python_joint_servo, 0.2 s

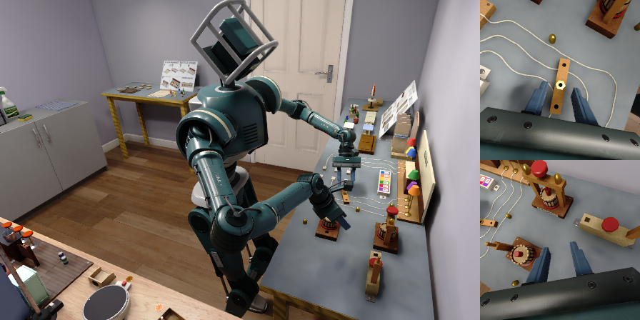R joints 67 48 -87 121 -134 57 43, 456 -91 137, 46 37 -80, 61 -79 -1, 35. L joints 24 62 -42 102 -93 60 -53, 424 263 53, 15 -50 -85, -96 -28 0, 42. Torso joints 463. Base. Camera 508 -875 777, -41 78 -48, 90 43 -6
right.servo_j([1.167, 0.846, -1.513, 2.111, -2.335, 0.990, 0.751])
right.gripper.move(0.035)
left.servo_j([0.422, 1.090, -0.735, 1.780, -1.626, 1.052, -0.918])
left.gripper.move(0.042)
torso.move(0.463)
base.move(0.000, 0.000, 0.000)

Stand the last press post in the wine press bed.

right.servo_j([1.186, 0.875, -1.503, 2.096, -2.357, 1.049, 0.873])
